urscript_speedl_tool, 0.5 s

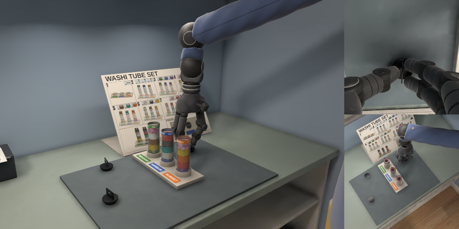R 66 394 970, 0 100 0, -86 0 -50, 6, tips 0 -14 176, 15 14 178, -15 15 178. Base. Camera 442, 0 29 96, 100 -1 0

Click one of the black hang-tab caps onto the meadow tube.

speedl(in_tool([0.001, 0.001, 0.005, 0.00, 0.00, 0.00]), a=5)
rq_move(255)
set_thumb([0.000, 0.009, -0.003])
set_index([0.000, -0.008, -0.003])
set_middle([0.000, -0.006, -0.001])
set_base([0.000, 0.000, 0.000])
